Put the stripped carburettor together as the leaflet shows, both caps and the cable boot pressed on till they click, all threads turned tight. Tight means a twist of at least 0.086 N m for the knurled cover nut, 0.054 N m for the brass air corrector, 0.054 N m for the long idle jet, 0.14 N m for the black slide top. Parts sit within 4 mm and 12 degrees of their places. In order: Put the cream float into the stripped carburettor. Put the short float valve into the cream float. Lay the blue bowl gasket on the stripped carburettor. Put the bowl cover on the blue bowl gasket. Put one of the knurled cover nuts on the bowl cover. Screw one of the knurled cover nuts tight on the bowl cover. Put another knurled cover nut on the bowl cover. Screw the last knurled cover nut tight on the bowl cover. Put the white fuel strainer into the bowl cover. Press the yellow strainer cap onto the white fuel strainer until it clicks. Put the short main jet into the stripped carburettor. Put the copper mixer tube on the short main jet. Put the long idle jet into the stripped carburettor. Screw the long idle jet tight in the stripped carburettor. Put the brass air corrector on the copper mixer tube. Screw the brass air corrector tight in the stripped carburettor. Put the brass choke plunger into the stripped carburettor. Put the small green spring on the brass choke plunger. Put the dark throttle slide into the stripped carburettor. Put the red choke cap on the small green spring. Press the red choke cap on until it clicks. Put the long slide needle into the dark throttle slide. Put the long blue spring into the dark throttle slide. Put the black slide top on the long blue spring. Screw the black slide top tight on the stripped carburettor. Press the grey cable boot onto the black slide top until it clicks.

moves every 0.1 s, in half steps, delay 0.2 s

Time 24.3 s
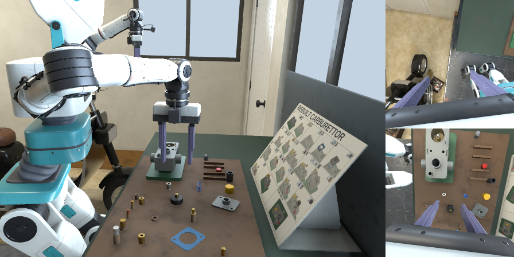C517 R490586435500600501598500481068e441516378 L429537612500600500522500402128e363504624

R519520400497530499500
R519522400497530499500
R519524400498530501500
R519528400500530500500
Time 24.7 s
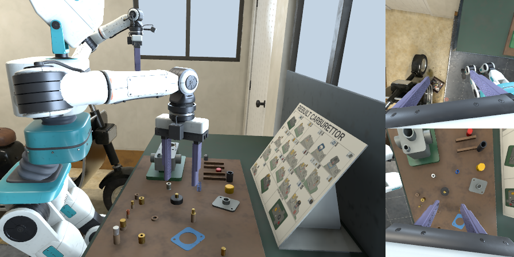C517 R494590413500600500591500459068e432524370 L429537612500600500522500402128e363504624

R519534405499528498500
R516542419497526499500
R513544439498522501500
R507536467497514499500
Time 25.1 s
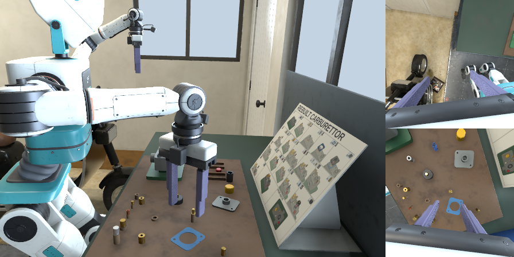C517 R498598392500600501580501440068e427530367 L429537612500600500522500402128e363504624

R503522490
R500510500
R501502502
hold
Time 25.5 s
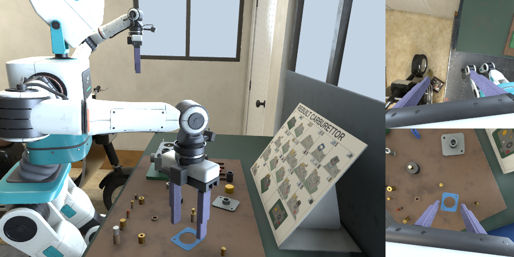C517 R499604388500600500576500435068e427531366 L429537612500600500522500402128e363504624

hold
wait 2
R501514502
R501530502
R500534500
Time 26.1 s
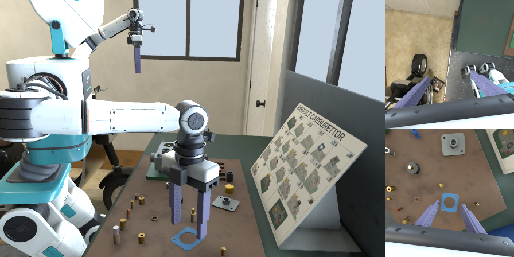C517 R499605388500600500576499435068e427531366 L429537612500600500522500402128e363504624

R500526500
R500516500
hold
R500504500
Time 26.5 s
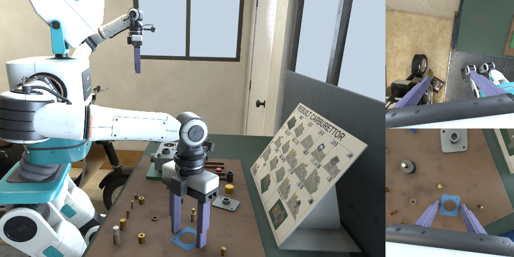C517 R499610388500600500576500435068e428532367 L429537612500600500522500402128e363504624

hold
R500504500500500500488
hold
hold
hold
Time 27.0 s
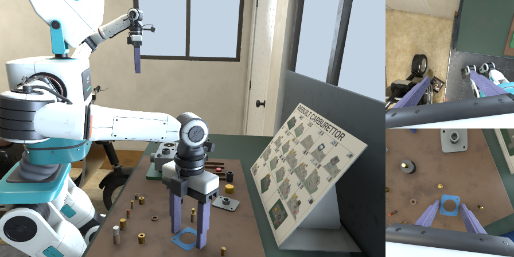C517 R499610389500600500576500435058e428532367 L429537612500600500522500402128e363504624

R499496498
R499484498
R500478500
hold
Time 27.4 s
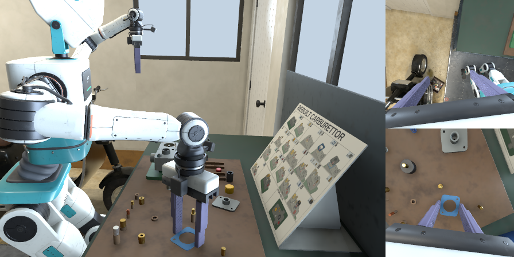C517 R499609388500600500576500435058e427532367 L429537612500600500522500402128e363504624

hold
hold
R500488500
R500474504500502500500
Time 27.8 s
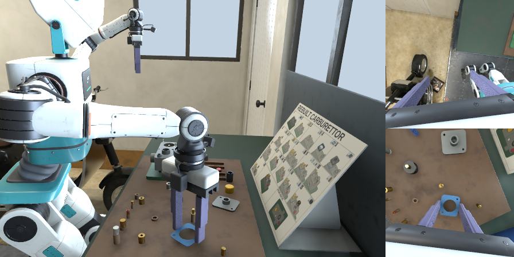C517 R499607388500600500576500435058e427532367 L429537612500600500522500402128e363504624

R496454527500510500500
R491442553500518500500
R486446579500524500500
R481458595501526502500
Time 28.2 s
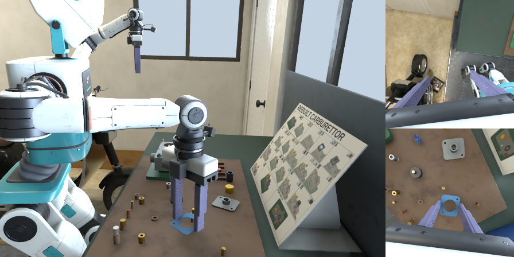C517 R498598394500600500571500430058e428530367 L429537612500600500522500402128e363504624

R482468602501524502500
R480474602500524500500
R479476605500526500500
R479480605503526501500
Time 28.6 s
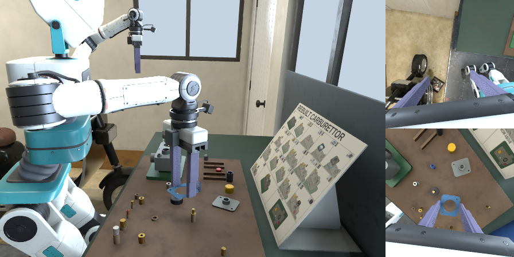C517 R494590417500600499556499417058e434525371 L429537612500600500522500402128e363504624

R481482606503526501500e544464541
R481486606503526501500e545460549
R479486607502526499500
R479488607502526499500
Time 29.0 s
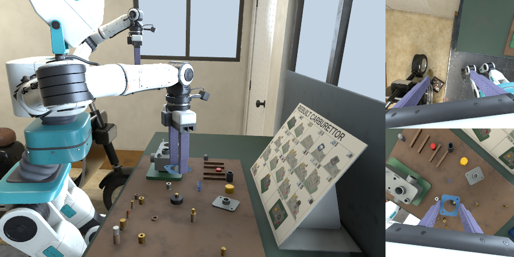C517 R489586440500600499539499408058e444517380 L429537612500600500522500402128e363504624

R479490607501524502500
R481494606501524502500
R481496606502526499500e539468577
R479496607502526499500e533468584
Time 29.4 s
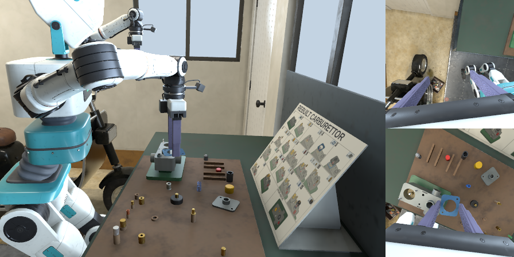C517 R485584464500600499520499402058e455510396 L429537612500600500522500402128e363504624

R481500604502524499500e530476587
R483506599502524499500
R487512576502520499500
R491514549503512501500
